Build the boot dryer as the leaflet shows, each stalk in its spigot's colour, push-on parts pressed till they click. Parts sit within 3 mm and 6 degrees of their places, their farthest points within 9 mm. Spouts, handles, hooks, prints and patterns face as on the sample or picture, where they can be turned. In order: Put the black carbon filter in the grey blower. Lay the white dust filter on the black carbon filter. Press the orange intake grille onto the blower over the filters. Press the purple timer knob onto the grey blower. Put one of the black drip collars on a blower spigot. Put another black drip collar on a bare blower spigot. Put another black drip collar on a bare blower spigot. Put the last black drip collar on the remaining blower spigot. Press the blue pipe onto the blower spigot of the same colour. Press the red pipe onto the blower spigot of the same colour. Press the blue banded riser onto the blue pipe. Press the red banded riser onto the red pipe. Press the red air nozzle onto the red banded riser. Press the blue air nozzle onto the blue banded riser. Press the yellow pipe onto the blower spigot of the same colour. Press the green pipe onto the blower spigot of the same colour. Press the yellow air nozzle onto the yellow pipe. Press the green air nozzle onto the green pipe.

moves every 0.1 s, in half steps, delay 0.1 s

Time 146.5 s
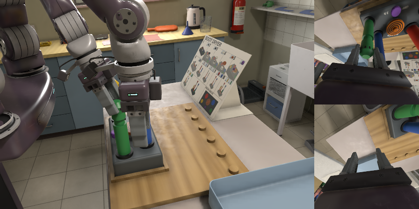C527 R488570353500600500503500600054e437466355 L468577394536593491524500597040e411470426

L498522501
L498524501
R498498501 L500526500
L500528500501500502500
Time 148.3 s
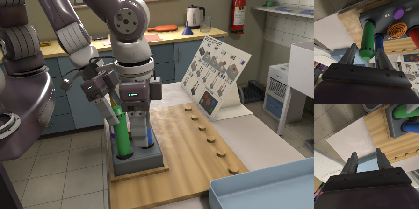C527 R488570353500600500503500600054e437466355 L469583393536593491524500597060e414474424

L494446506
L492444511501498502500
L487454530502496503500
L475472562502492508500
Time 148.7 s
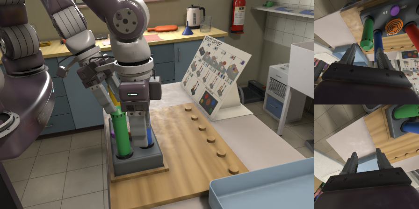C527 R488570353500600500503500600054e437466355 L468572394536593492523500597060e410467427

L466486586503488510500
L460494596506486510500
L461498602506486510500
L467500604507486512500
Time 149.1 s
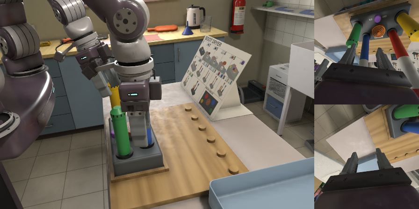C527 R488570353500600500503500600054e437467355 L463568408531595495517499599060e403462436

L472500605507486512500
L478500607505486513500
L481500609505486513500
L483496608507486512500
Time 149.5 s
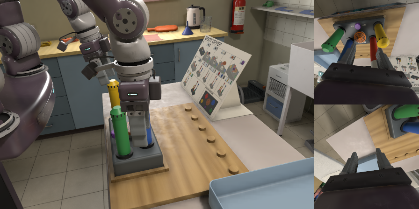C527 R488570353500600500503500600054e437466355 L456568430523597501507497600060e398460444

L487500608505486513500
L495510606502486512500
L512522599500486512500
L532534590500484512500
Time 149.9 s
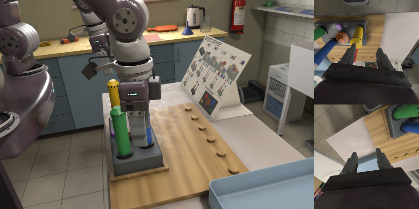C527 R488570353500600500503500600054e437466355 L453569456512599504496496600060e400460449

L551544574498484513500
L566546559497486511500
L562542545497488506500
L548532533497490504500
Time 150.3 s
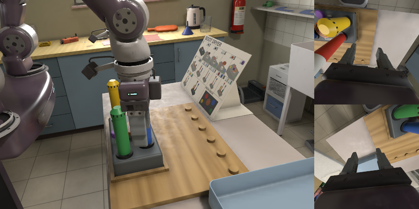C527 R488570353500600500503500600054e437466355 L464578472502600501486499599060e419467458

L529520518499494503500
L511508508
hold
hold
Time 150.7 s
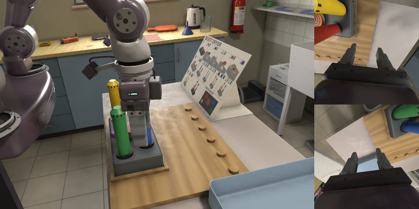C527 R488570353500600500503500600054e437466355 L471583477499600499481501598060e427473462

hold
hold
hold
hold
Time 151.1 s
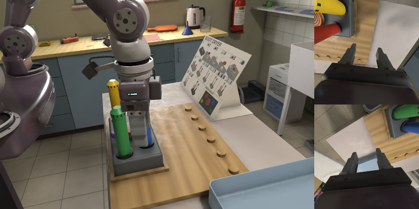C527 R488570353500600500503500600054e437466355 L471583477500600500481500598060e427473462

hold
hold
hold
hold
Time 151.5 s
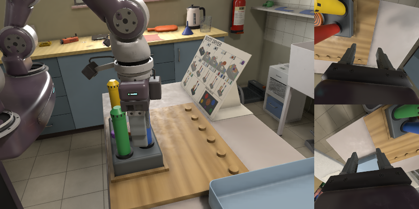C527 R488570353500600500503500600054e437466355 L471583477500600500481500598060e427473462

hold
hold
hold
hold
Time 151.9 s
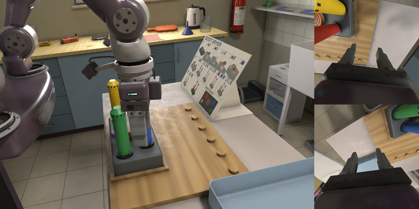C527 R488570353500600500503500600054e437466355 L471583477500600500481500598060e427473462

done
